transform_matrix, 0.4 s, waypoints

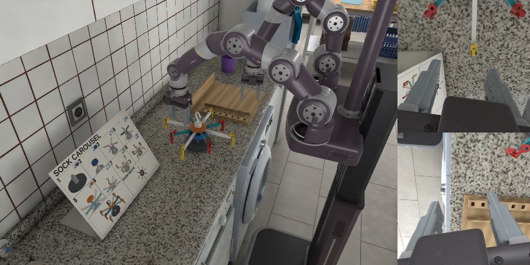R 344 -148 234, 1 1 -100, 97 25 1, 60. L 565 143 235, 1 0 -100, -98 21 -1, 60. Base. Camera 82 1124 971, 30 -75 -59, -93 -38 0
right matrix: -0.246 0.969 0.007 0.344 0.969 0.246 0.013 -0.148 0.010 0.010 -1.000 0.234; gripper: 0.060
left matrix: -0.207 -0.978 0.008 0.565 -0.978 0.206 -0.002 0.143 0.001 -0.009 -1.000 0.235; gripper: 0.060
base: 0.000 0.000 0.000

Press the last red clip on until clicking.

right matrix: -0.246 0.969 -0.002 0.336 0.969 0.246 0.008 -0.153 0.008 0.000 -1.000 0.233
left matrix: -0.207 -0.978 0.003 0.564 -0.978 0.207 0.000 0.143 -0.001 -0.003 -1.000 0.234
